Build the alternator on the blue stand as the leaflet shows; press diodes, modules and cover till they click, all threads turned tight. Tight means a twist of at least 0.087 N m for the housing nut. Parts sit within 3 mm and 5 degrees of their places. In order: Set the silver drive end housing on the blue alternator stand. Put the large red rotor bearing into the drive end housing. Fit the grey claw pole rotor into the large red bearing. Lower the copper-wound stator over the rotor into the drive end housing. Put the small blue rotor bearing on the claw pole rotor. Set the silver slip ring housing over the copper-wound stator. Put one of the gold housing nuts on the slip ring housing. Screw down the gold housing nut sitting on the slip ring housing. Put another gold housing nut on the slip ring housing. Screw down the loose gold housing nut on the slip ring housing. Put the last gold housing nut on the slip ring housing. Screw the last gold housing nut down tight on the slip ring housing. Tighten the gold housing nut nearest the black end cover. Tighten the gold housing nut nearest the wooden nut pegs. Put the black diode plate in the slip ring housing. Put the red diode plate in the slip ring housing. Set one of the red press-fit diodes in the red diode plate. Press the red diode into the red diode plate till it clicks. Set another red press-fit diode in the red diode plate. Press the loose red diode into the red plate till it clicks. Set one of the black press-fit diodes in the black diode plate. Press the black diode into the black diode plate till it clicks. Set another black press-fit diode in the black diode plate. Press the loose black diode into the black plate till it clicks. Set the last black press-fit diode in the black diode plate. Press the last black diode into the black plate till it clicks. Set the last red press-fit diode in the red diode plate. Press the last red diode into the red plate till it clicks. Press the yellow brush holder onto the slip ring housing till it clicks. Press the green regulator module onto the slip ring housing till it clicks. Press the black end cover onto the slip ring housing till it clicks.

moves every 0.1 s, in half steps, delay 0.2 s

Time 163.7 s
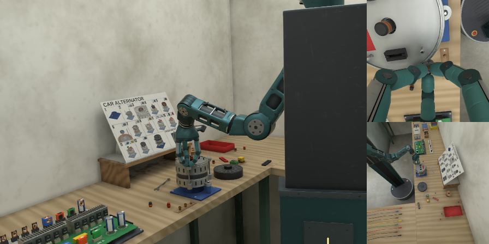C510 R500598589499600500497500400005t500491652i511506653m491505653e558554543

R504496499501524498500i496498499
R504486499501436498500
R502486499499394498500t500499501
R504494499500386500500
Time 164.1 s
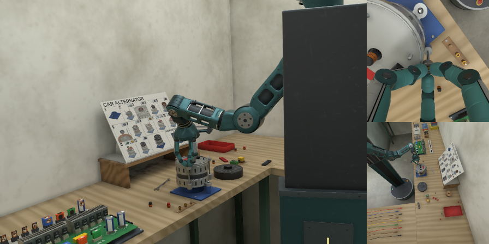C510 R500597589500600500480500402004t500490652i509505653m491505653e555552544

R504500499500384500500i501500500
R502500501500392500500t500501500
R499500502501432502500
hold
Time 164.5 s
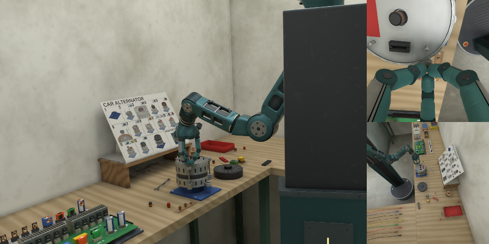C510 R500596588501600499559499419004t500489653i508505652m491505653e565558543

R500502500500496500500
R502500499
hold
R502502499
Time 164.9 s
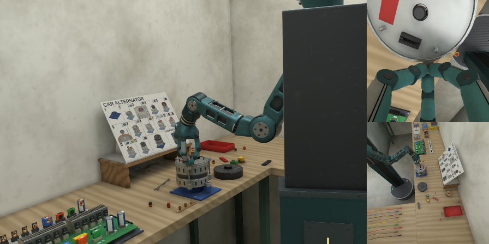C510 R500596589500600500568500427003t500490653i508505652m491505653e566558544

R500512500
R500522500500508500500
R499518498500548500500
R503514497499592498500
